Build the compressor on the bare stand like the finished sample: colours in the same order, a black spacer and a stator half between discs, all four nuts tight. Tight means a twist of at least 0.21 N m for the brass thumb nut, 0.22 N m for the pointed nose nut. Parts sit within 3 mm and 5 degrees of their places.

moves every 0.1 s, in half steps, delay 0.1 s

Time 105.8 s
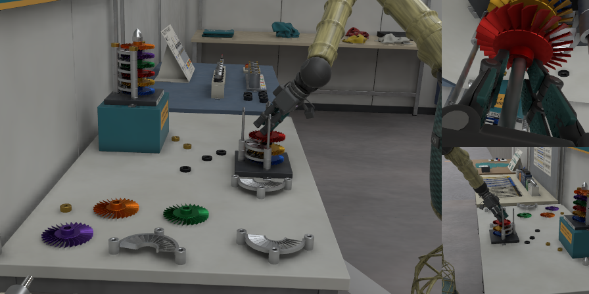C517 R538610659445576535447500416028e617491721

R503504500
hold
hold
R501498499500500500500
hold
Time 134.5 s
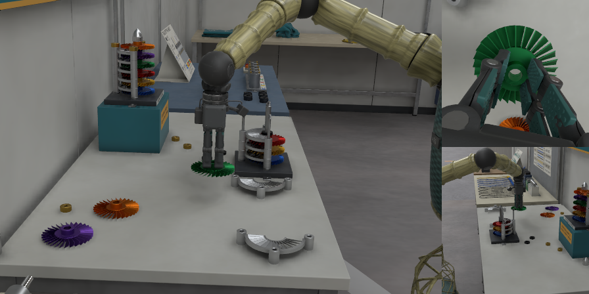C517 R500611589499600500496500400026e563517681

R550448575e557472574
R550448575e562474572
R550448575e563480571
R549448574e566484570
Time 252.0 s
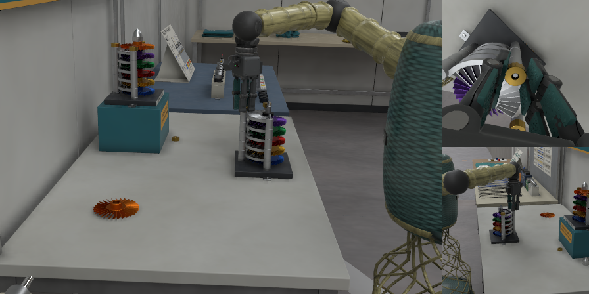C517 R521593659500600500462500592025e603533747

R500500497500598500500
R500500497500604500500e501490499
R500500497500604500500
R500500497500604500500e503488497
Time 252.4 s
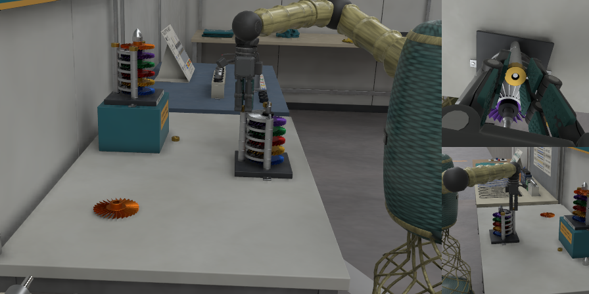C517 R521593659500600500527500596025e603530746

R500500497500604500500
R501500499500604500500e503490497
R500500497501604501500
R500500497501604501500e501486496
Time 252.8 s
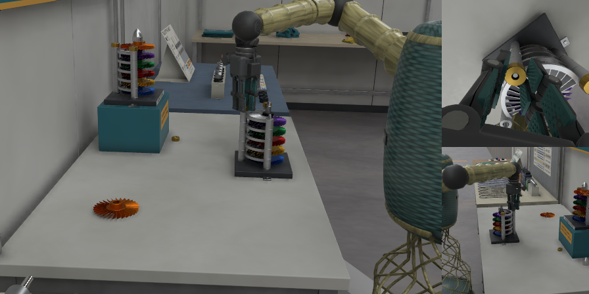C517 R521593659500600499587500549025e604527745

R500500497500604500500
R500500497500602500500e501486496
R501500499500602500500
R501500499500604500500e501486496
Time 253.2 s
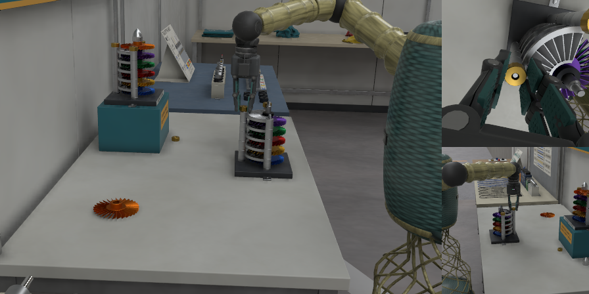C517 R521593659500600499599500483025e604524745

R501500499503602500500
R501500499500602500500e501484493
R501500499500604500500e503486494
R501500499501604501500
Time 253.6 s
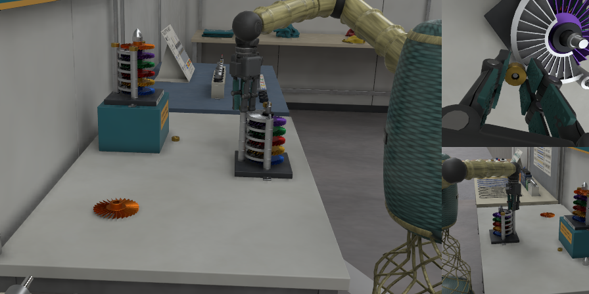C517 R521593659500600500559500419025e605520744

R501500499501604501500e501482493
R501500499500604500500
R501500499501602499500e500482492
R501500499503602500500
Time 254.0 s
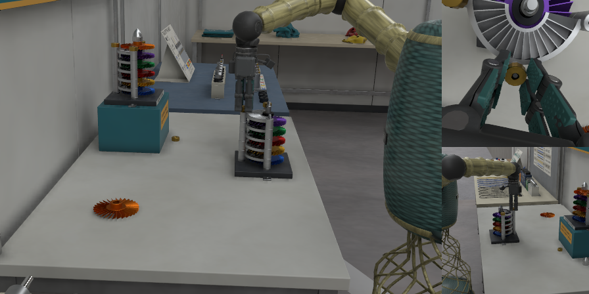C517 R521593659500600500485500401025e606516742

R501500499500602500500e502480491
R501500499500604500500e502480491
R501500499501604499500e501478490
R500500500501602499500
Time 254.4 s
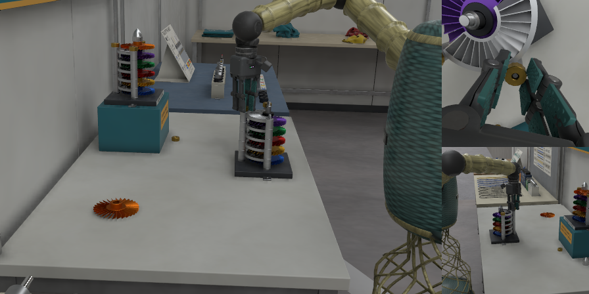C517 R521594659500600500420500440025e606512740

R500500500501598501500e502476489
R500500500501586501500
R500500500501566499500e501484493
R500500500500536500500
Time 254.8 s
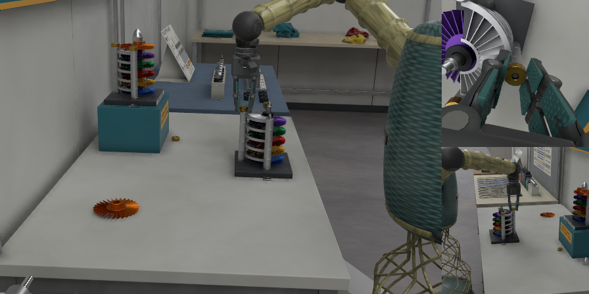C517 R521594659500600500401500511025e607507738

hold
hold
R500500500501486499510
R500500500501468499500
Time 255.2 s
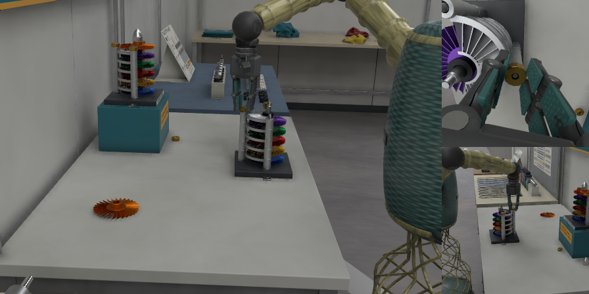C517 R521594659500600500406500533025e607506737

R501500499500438500500e499518510
R501498499500410500500
R500500500500398500500e496526513
R499500499499398499500
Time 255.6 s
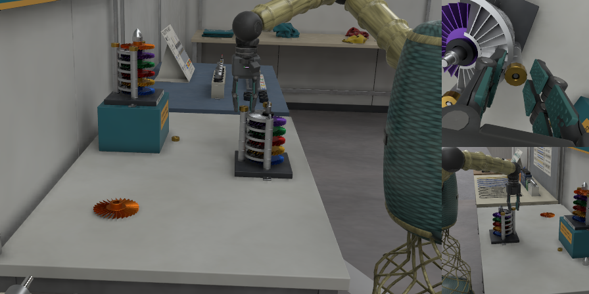C517 R521594659500600500400500499035e606509739

R501500499499398499500e496526510
R501498499500396500500
R501500499500398500500e496526510
R500500497500398500500
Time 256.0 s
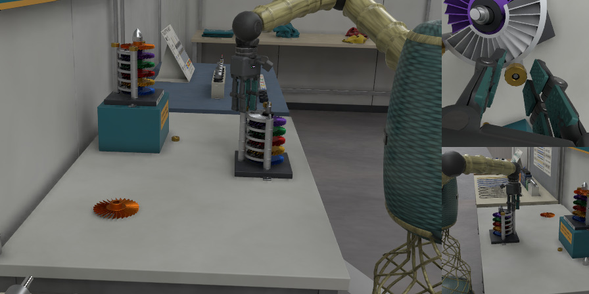C517 R521593659500600500436500423035e606514741

R499500499500396500500e496522507
R499500499500396500500
R500500500500398500500e497520506
R501500499500398500500
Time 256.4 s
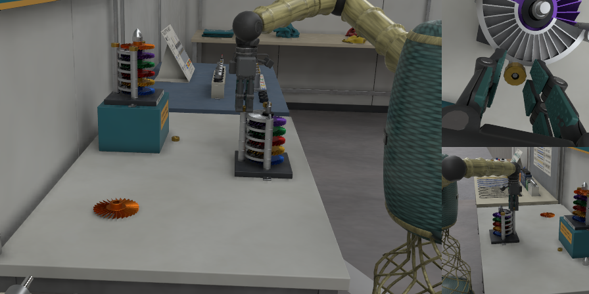C517 R521593659499600500499500400035e605518743

R501500499499396499500e497518506
R501500499500396497500
R499500499500398500500e495522506
R499498499500398500500
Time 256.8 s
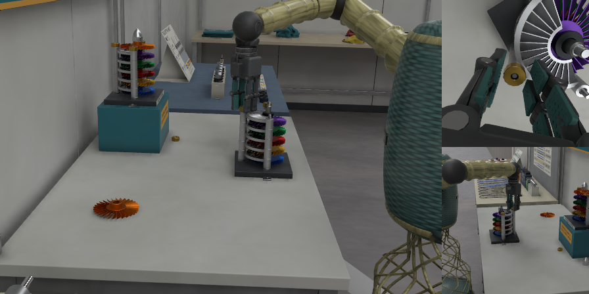C517 R521594659500600500576500435035e605522744

R500500500500396500500
R500500497500396500500e497518506
R500500497500398500500
R500500500499398499500
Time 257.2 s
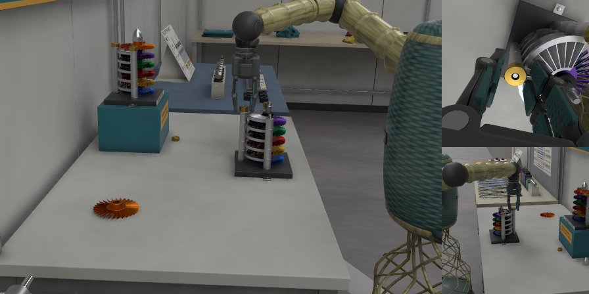C517 R521593659500600500600500507035e604526745

R500498500499398499500e499514504
R501500499500396500500
R500502497500396500500e496518504
R500500497500398500500
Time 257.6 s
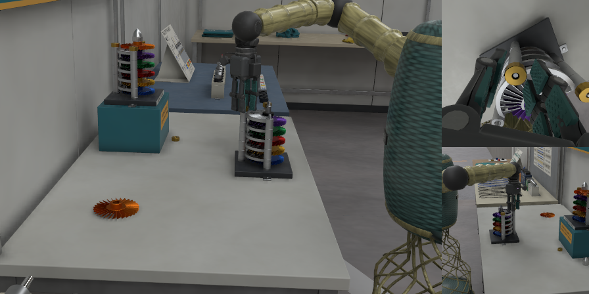C517 R521594659500600500566500575035e603529746

R500500500500398500500
R500498500500398500500e499514504
R501498499499406499500
R500500500499420499479
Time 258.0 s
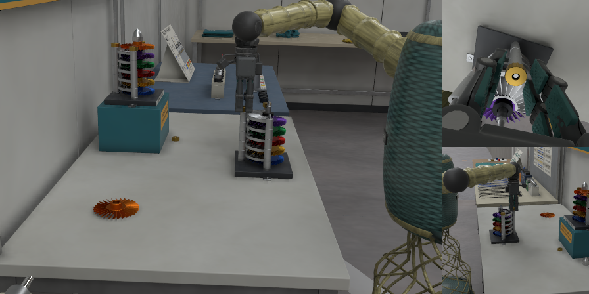C517 R521594659500600500505500600035e603532746

R500500500500454500500
R500500497500498500500
R500500497500544500500e499500499
R500500497501580501500
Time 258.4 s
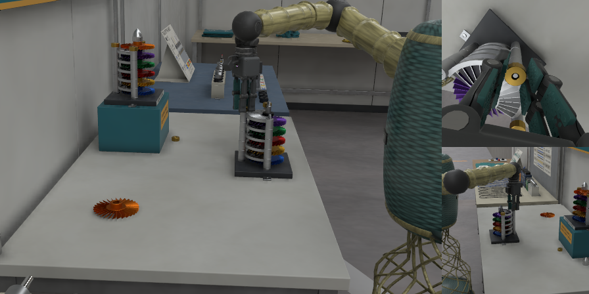C517 R521594659500600500462500592025e603532747

R500500497501600501500
R500500497500604500500e501486496
R500500497500604500500e500492497
R500500497500604500500
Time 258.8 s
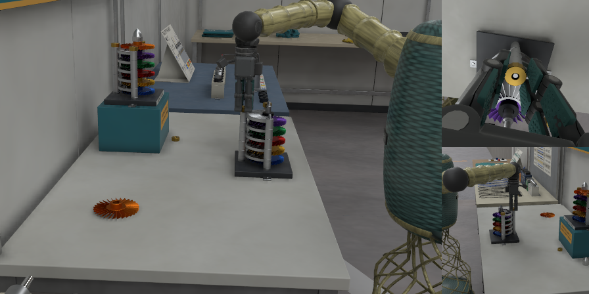C517 R521594659500600500527500596025e603530746

R500500497500604500500e501488496
R500500497500604500500
R500500497500604500500e501486496
R500500497501602499500
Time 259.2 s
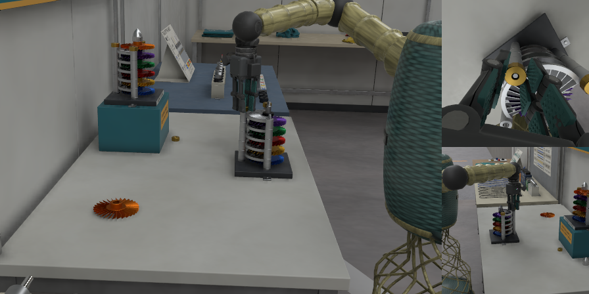C517 R521594659500600499587500549025e604528745

R500500497500602500500e501486496
R501500499500604500500e503490497
R501500499500604500500
R501500499500602500500e500488494
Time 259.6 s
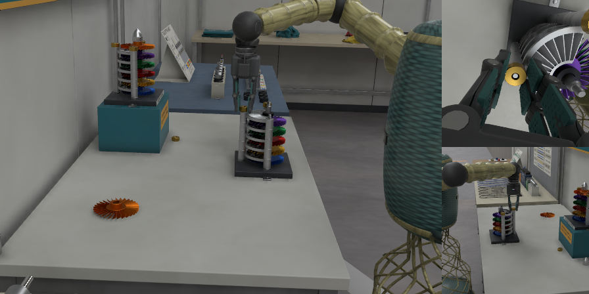C517 R521594659500600499596500473025e604524745

R501500499503602500500
R501500499503604500500e500484494
R501500499501602501500
R501500499501602501500e501482493
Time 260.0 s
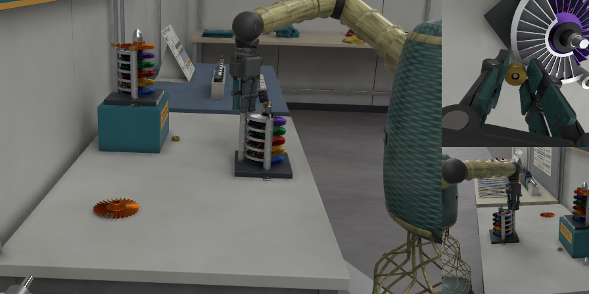C517 R521594659500600500559500419025e605521744

R501500499500602500500
R501500499500604500500e501482493
R501500499501604499500
R501500499500604500500e501480490
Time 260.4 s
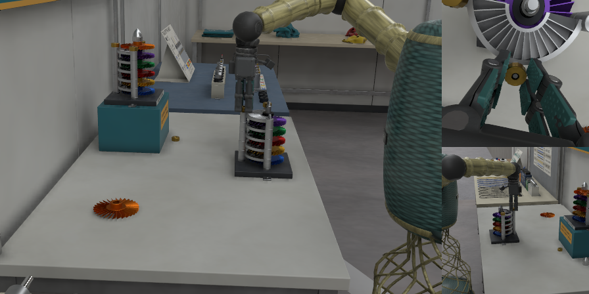C517 R521594659499600500475500403025e605517742

R501500499500602500500
R501500499500602500500e501480490
R501500499500604500500e500484492
R500500500500604500500
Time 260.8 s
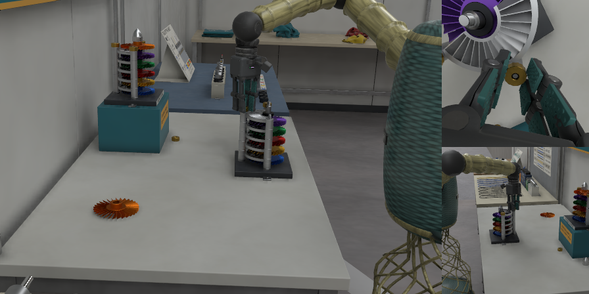C517 R521594659500600500415500448025e606512740

R500500500500598500500e502476489
R500500500501586499500
R500500500501566499500e500484492
R500500500500536500500
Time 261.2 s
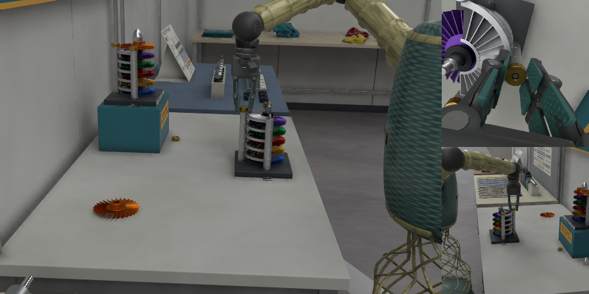C517 R521594659500600500401500511025e606507738

hold
hold
R501500499501486499510
R501500499501468499500
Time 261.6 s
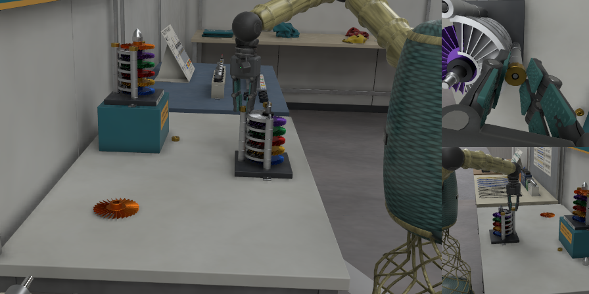C517 R521594659500600500406500533025e607506738

R499500499500438500500e498518509
R499498499500410500500
R500500500500398500500e498524511
R500500497500398500500e498528514
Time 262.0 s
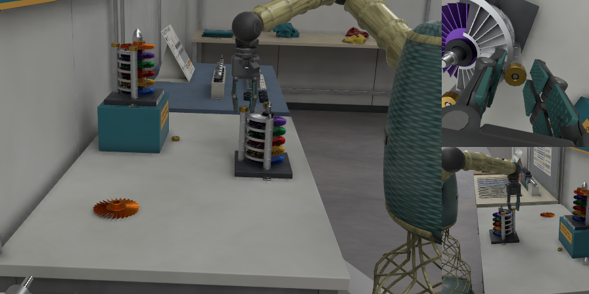C517 R521594659500600500401500490035e606509739

R501500499500398500500
R500500500499398499500e498522509
R500500497499396499500
R501500499500396500500e498522509
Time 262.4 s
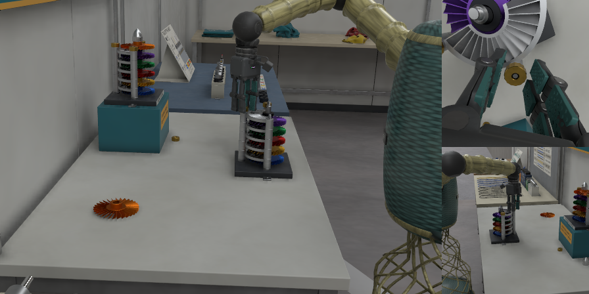C517 R521594659500600500429500430035e606514741

R501498499500398500500
R500500500500398500500e496522507
R499500499500396500500
R499502499500396500500e496518504
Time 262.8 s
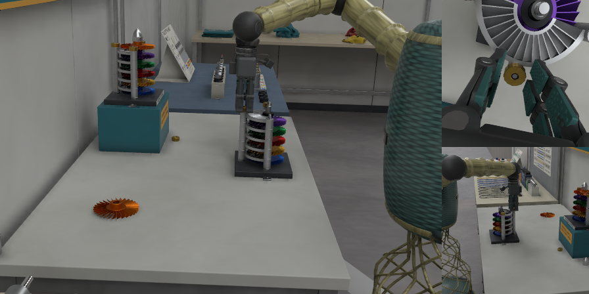C517 R521594659499600500508500400035e605519743

R500500497500398500500e497518506
R501500499500398500500e497520506
R500498500500396500500
R500500500501396499500e496516504
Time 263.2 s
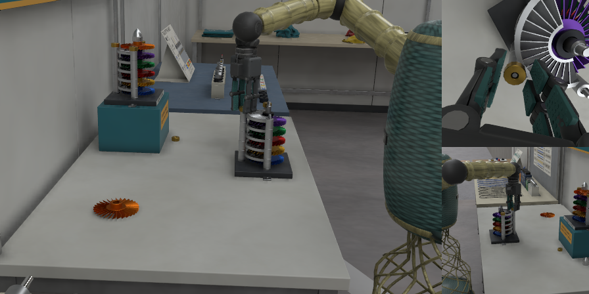C517 R521594659499600500576500435035e604523744

R500500497501396499500
R500500497499398499500e497518506
R501498499499398499500
R500500500500398500500e497518506
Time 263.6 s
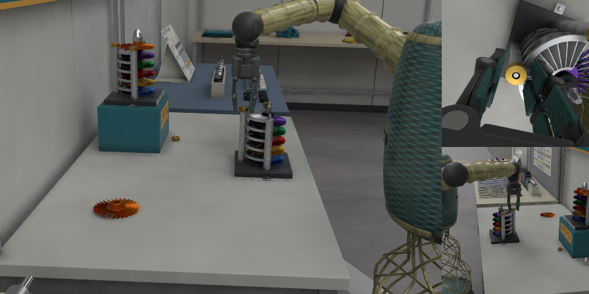C517 R521594659500600500600500498035e604526745

R499500499500396500500
R501502499499398499500
R501498499500398500500e499516504
R501498499500398500500
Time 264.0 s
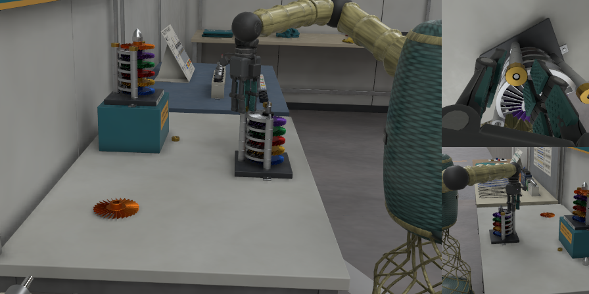C517 R521594659500600500573500568035e603529746

R500502500499396499500
R499500499499396499500e497514503
R500500497500406500500
R500500500500420500479
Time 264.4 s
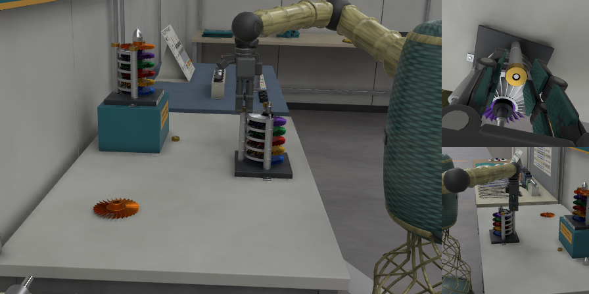C517 R521594659501600500494500600035e603532746

R500498500500456500500
R501498499500500500500
R501500496500542500500e500498500
R501500496500580500500
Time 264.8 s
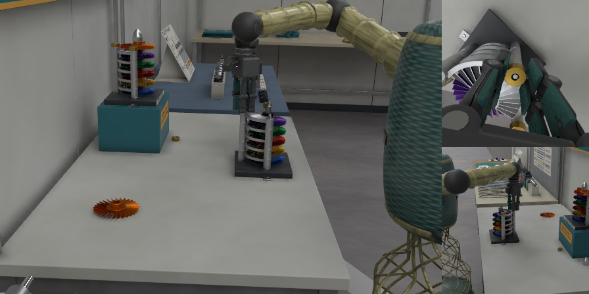C517 R521594659500600500462500592025e602532746

R501500496500600500500e501492499
R501500496500604500500
R501500496501604501500e501490499
R501500496501606501500
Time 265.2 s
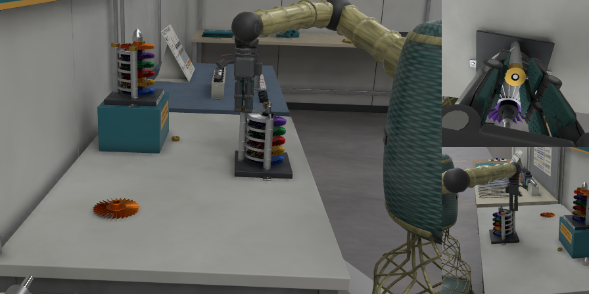C517 R521594659500600500527500596025e603531746

R501500496500606500500e503488497
R501500496500606500500
R501500496500604500500e501488496
R501500496500604500500
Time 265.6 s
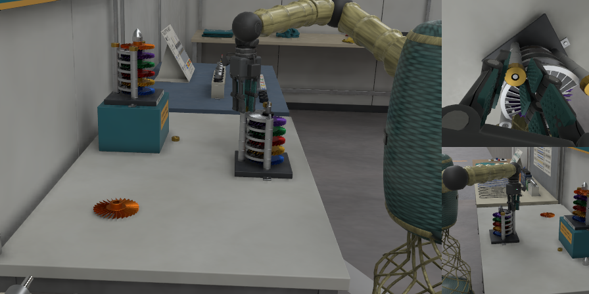C517 R521594659500600500587500550025e604528746

R501500496500606500500e501486496
R501500496500606500500
R500500497501604501500e501484496
R500500497501606501500
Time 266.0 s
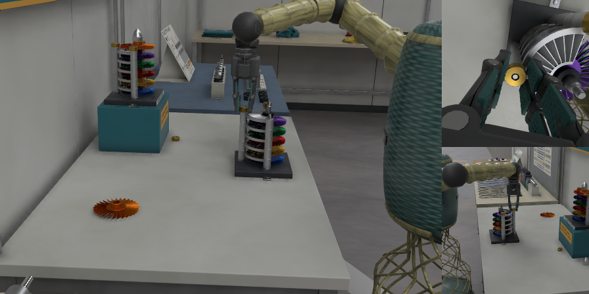C517 R521594659500600500599500484025e604525745

R500500497500606500500e500486494
R500500497500604500500
R500500497501604501500e501482493
R500500497501604501500
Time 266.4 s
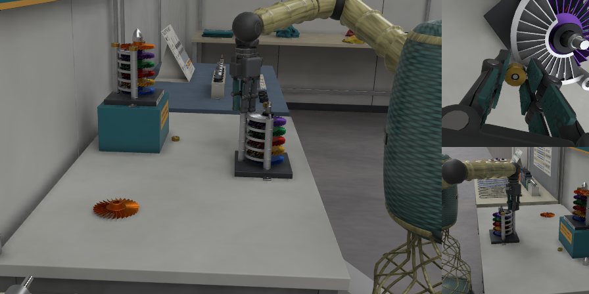C517 R521594659500600500559500419025e605521744

R500500497501604501500e501482493
R500500497500604500500
R500500497500604500500e501482493
R500500497501602501500
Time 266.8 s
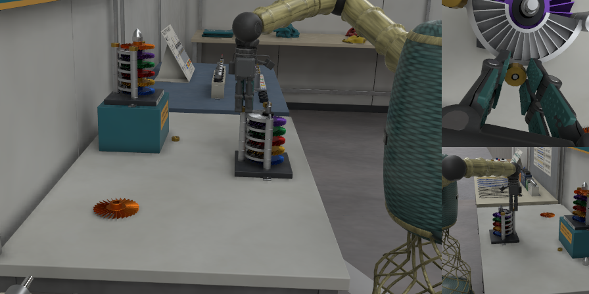C517 R521594659500600500475500403025e605517742

R499500499501602501500e501482493
R500500500500604500500
R500500500500604500500e504476490
R500500500501604501500e501480490
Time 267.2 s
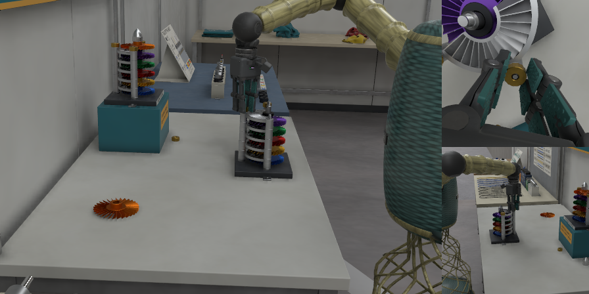C517 R521594659500600500420500440025e606513740

R500500500501598501500
R500500500500586500500
R500500500500566500500e502482491
R500500500500534500500
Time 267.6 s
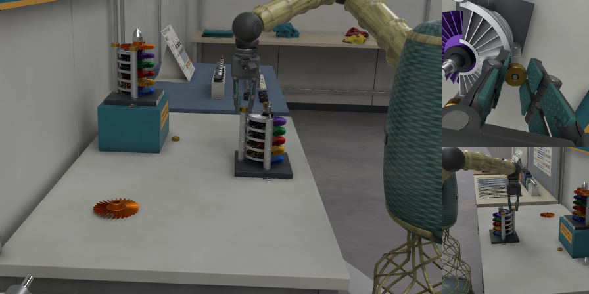C517 R521594659500600500402500518025e606507738

R500500500500510500500
hold
hold
R500500500500486500510
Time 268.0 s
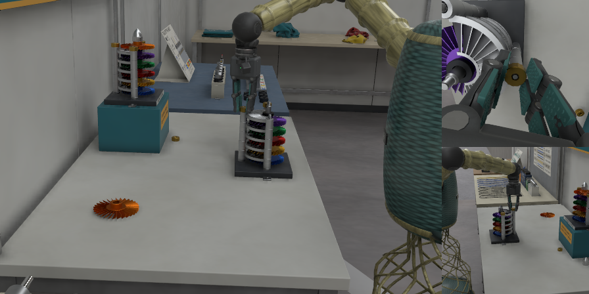C517 R521594659500600500406500533025e606507738

R501500499500468500500e499510504
R501498499500438500500e498520509
R500498500500412500500
R500500500500400500500e496524510
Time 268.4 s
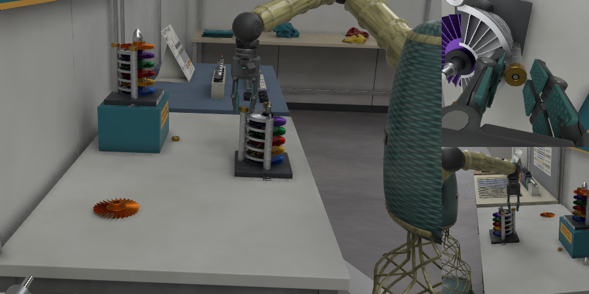C517 R521594659500600500401500516035e606509739

R500500497500396500500e493526510
R500502497501396499500
R500500500500398500500e496522507
R500498497500398500500
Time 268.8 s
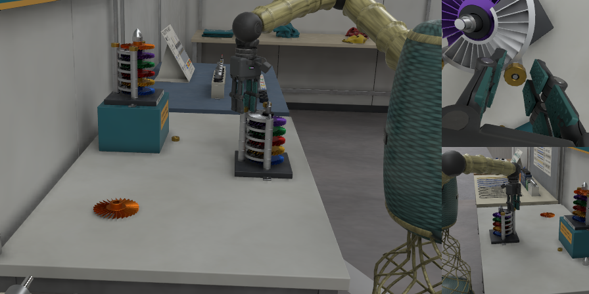C517 R521594659500600500423500437035e605513741

R500500500500396500500e498524509
R500500500500396500500
R500500500499398499500e499520507
R500500497499398499500e495520506
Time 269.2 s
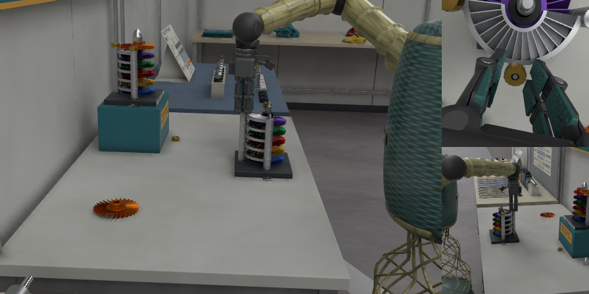C517 R521594659499600500489500401035e605518743

R500502497500398500500
R501500499500396500500e497518506
R501498499500396500500
R500498500500398500500e496518504
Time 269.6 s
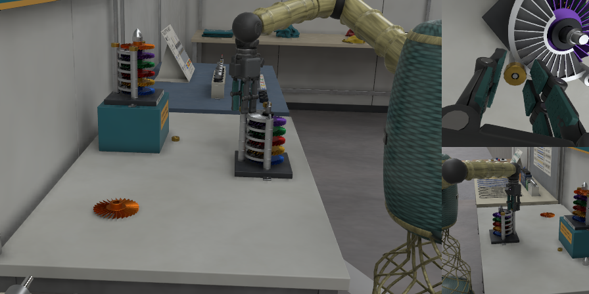C517 R521594659500600500562500422035e604522744

R499500499500398500500
R499500499500398500500e496518504
R501500499500396500500
R501500499500396500500e497516503
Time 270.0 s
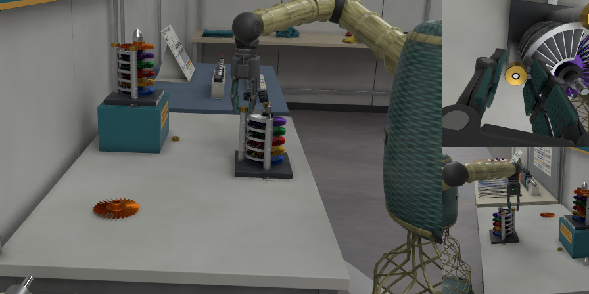C517 R521594659500600500599500487035e604525745

R500500497500398500500
R500500497500398500500e496518504
R500500500500398500500
R500500500499398499500
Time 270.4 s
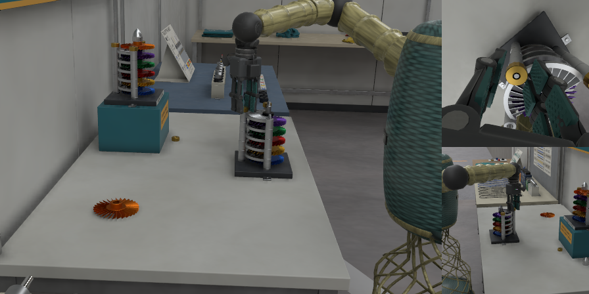C517 R521594659500600500579500561035e603529746

R500500500499396499500e497514503
R500498497500396500500
R500500500500398500500e497514503
R501500499500408500500
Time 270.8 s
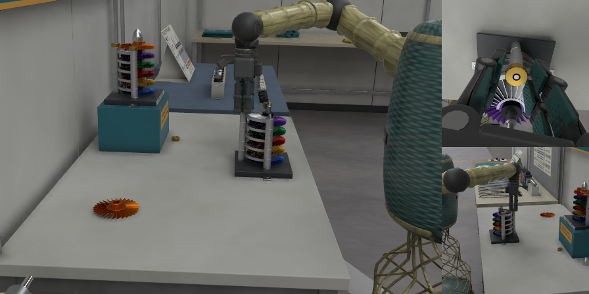C517 R521594659500600500513500599035e603531746

R500500500500420500479
R499498499500454500500
R500500497500498500500e499506501
R500500497500544500500e500502500
